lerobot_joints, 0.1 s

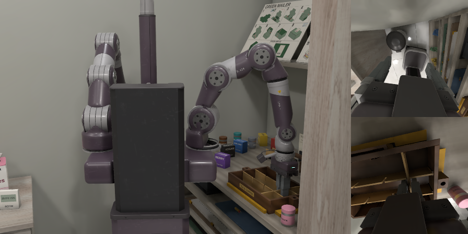R joints 105 19 32 116 -3 13 -32, -17 -467 39, -1 1 -100, -94 -34 1, 14. L joints -4 27 5 112 0 36 4, 430 162 133, 0 0 -100, 0 -100 0, 94. Torso joints 725. Base. Camera -1270 -67 605, 97 -2 -22, -2 -100 -1
{"right_j1.pos": 105.1, "right_j2.pos": 19.0, "right_j3.pos": 32.4, "right_j4.pos": 116.3, "right_j5.pos": -2.6, "right_j6.pos": 12.6, "right_j7.pos": -32.5, "right_grip.pos": 15, "left_j1.pos": -4.0, "left_j2.pos": 26.8, "left_j3.pos": 5.1, "left_j4.pos": 112.5, "left_j5.pos": 0.0, "left_j6.pos": 35.7, "left_j7.pos": 4.0, "left_grip.pos": 100, "t1.pos": 724.8, "forward.pos": 0.0, "left.pos": 0.0, "turn_left.pos": 0.0}

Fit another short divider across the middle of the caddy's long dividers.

{"right_j1.pos": 105.0, "right_j2.pos": 17.5, "right_j3.pos": 31.6, "right_j4.pos": 117.2, "right_j5.pos": -2.3, "right_j6.pos": 14.0, "right_j7.pos": -32.6, "right_grip.pos": 15, "left_j1.pos": -3.9, "left_j2.pos": 26.8, "left_j3.pos": 5.1, "left_j4.pos": 112.5, "left_j5.pos": 0.0, "left_j6.pos": 35.7, "left_j7.pos": 3.9, "left_grip.pos": 100, "t1.pos": 724.9, "forward.pos": -0.1, "left.pos": 0.1, "turn_left.pos": 0.0}
